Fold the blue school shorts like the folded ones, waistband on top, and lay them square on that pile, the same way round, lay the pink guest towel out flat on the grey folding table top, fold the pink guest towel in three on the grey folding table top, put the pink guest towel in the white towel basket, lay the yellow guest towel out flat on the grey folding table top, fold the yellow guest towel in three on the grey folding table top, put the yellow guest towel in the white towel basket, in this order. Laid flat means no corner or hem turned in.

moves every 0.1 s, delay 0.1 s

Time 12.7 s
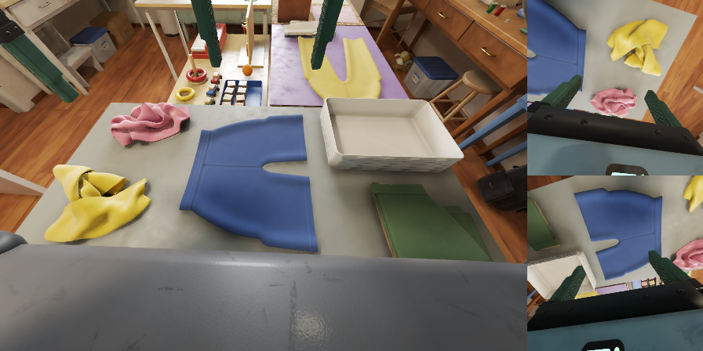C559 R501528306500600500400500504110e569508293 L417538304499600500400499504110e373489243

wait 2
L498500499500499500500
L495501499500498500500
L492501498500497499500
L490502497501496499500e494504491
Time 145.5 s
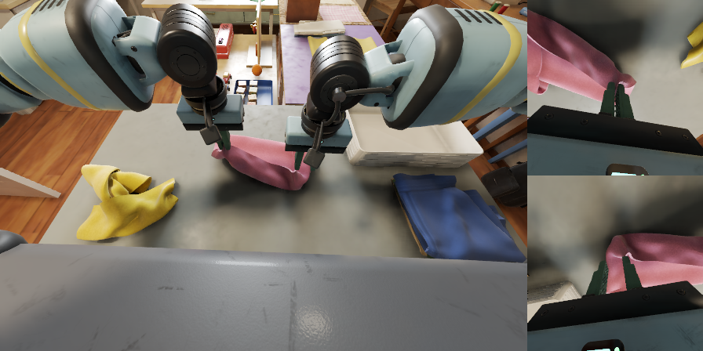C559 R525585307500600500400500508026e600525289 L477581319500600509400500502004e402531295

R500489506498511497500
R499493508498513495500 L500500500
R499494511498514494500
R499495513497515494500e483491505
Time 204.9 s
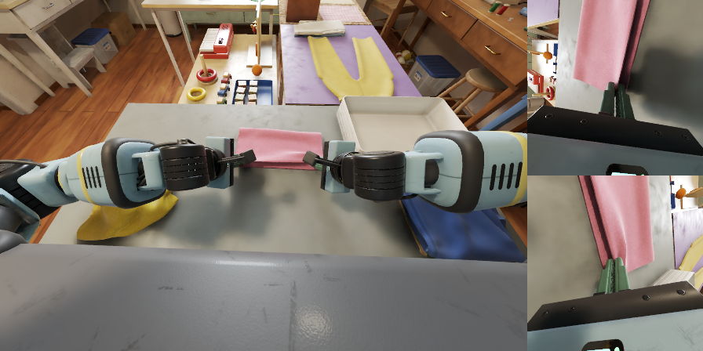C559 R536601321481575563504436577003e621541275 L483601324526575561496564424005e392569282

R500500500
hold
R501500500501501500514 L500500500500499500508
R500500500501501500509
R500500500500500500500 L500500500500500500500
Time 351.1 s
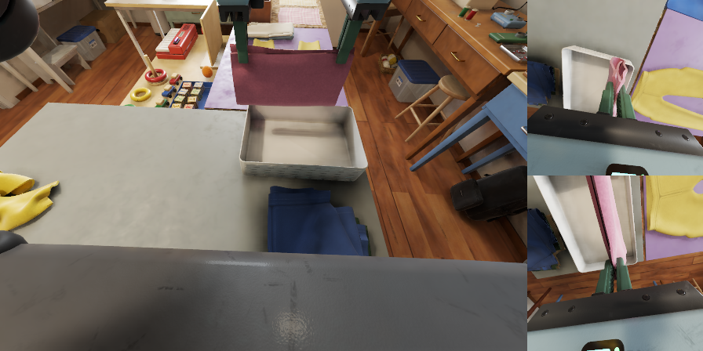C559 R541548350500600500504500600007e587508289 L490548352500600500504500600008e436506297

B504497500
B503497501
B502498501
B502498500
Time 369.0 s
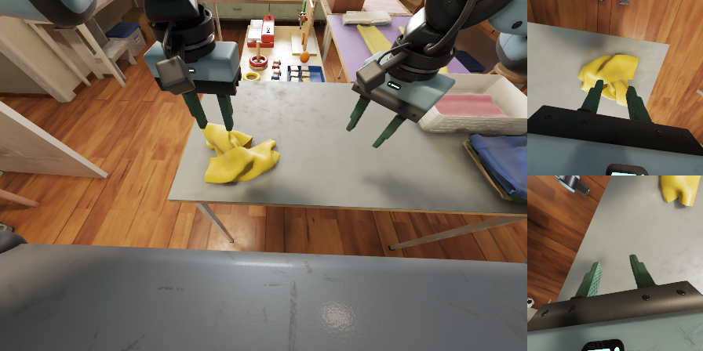C559 R550566313499600499433501574050e617514274 L477559312501600501401501516041e404501287

R487501511499501502500 L491504503502515499500
R486502511499500501500 L491505503502516499500
R484502512499500501500 L492506503501517499500e491506498
R483503512499500502500 L491507503502517499500
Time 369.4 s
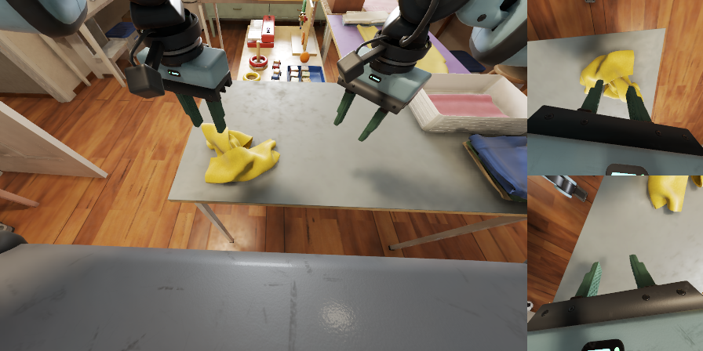C559 R545566317497600497434500575050e612515279 L474560313503600502407502538041e399504286

R483503512499500502500 L491508503502517499500
R482504512499501502500 L492509503502518499500
R481504513499501502500 L492510504502519499500
R480505513498500502500 L492511504502518499500
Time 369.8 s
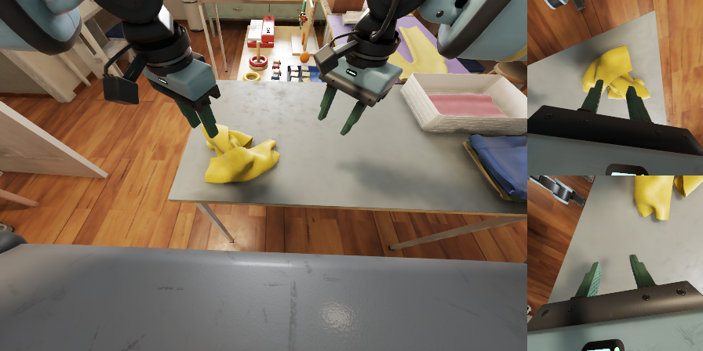C559 R537568323494600495434500575050e605516284 L470564315505600504421502561041e395508285

R480504512e479500511 L493512504502518499500
R480505512499500502500e481500509 L493512504502518499500e492509498
R480505512499501502500 L493513503502518499500e493508498
R480506512499501502500 L494513503502518499500e493509498
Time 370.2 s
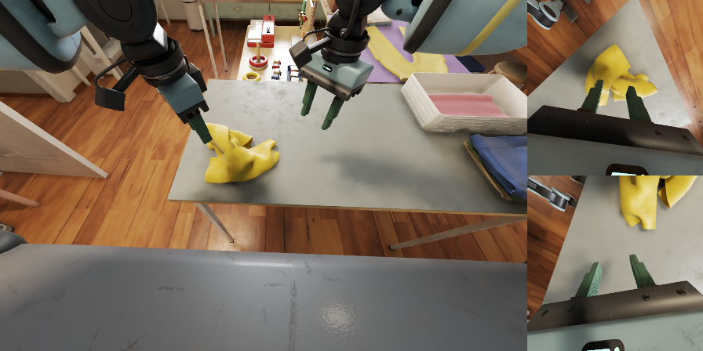C559 R528570328492599492434500575050e597517289 L467569316508600504441501581041e391513285

R480507511499501502500 L494514504501518499500e493512499
R480509511 L495514503501518499500e494511499
R480511510499500501500 L495515503501517499500
R480516509499500501500 L495518503501516499500
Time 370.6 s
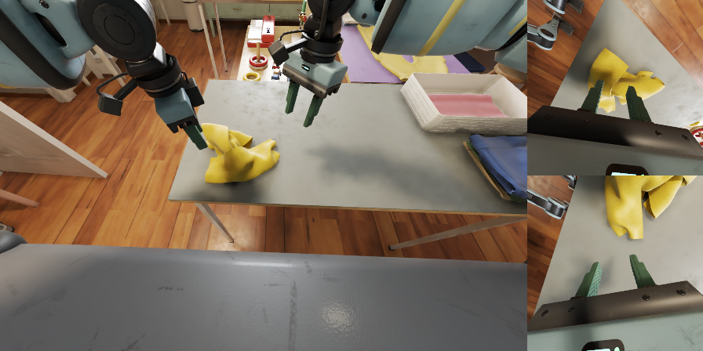C559 R519573333489599491435500576050e588519293 L464574318510599504465500594041e388517284

R480517509500501501500 L496518504501515498500
R481519508500501501500 L497519503500514499500
R482518508 L497519503500513499500
R484518507500500501500 L498517502501512499500
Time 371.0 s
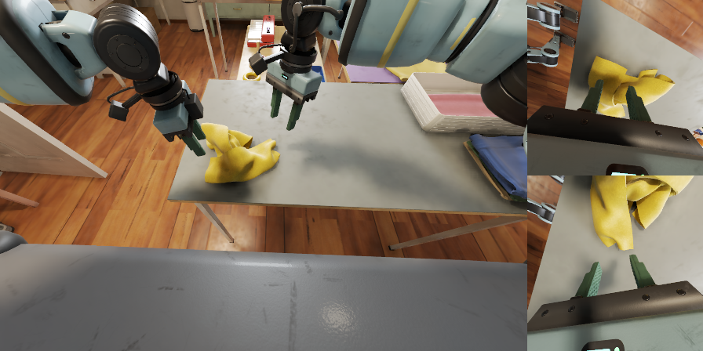C559 R511580337488599490436500577050e579524296 L462582319513599501488500599041e387523284

R486515506 L498515502501510499500
R492509503 L499509501500506499500
L500503500500502500500
R500500500500501501500
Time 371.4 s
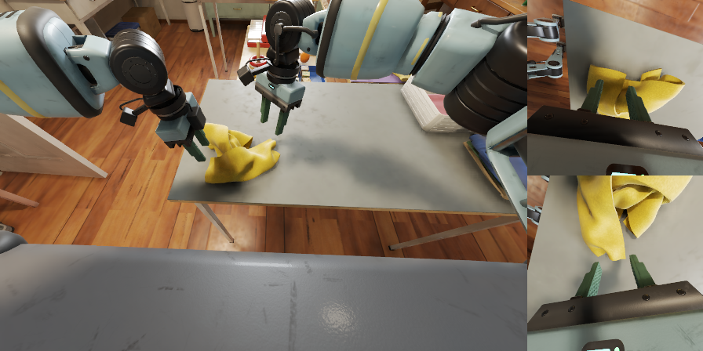C559 R505586339487599489436500577050e573528297 L462589320514599499502500600041e386527284

hold
R500501500500500500494 L500501500
R501506500500499499500 L500505500500501502500
R502512499501499498500 L500509499500503504500e505499504
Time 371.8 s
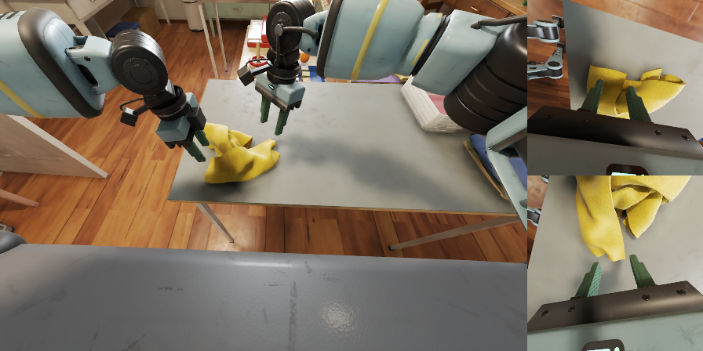C559 R505586339486598489436500577049e573528297 L462589320514599500503500600041e386527285

R502516499502499497500 L500512498500505505500e507497505
R502518499502499497500 L500514498501505505500
R502519498502499497500 L500515498501505506500
R502518498503499497500 L500515498500505506500
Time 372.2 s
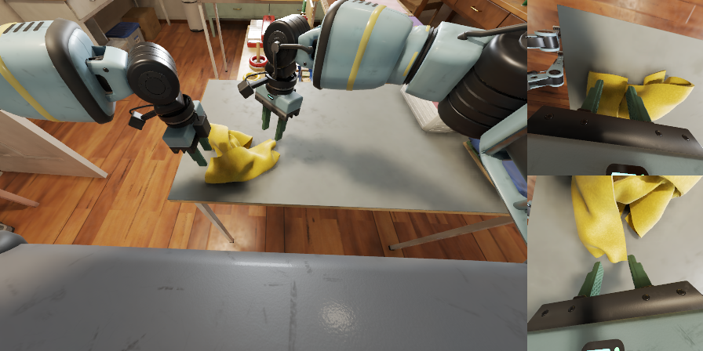C559 R506593339490599491435500576044e573530298 L462594320507600500509500600041e389526287

R503516499503499498500 L501514498500505505500
R502514499502499498500 L500512498501504504500
R501509499 L500506499501502503500
hold
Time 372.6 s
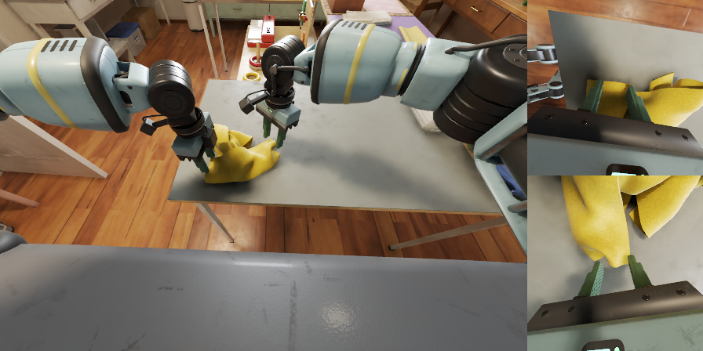C559 R507600338494600495434500575044e573533298 L462600319499600500516500599041e393528289

hold
hold
R500502501500500500495 L500502500
R499504501 L500505499
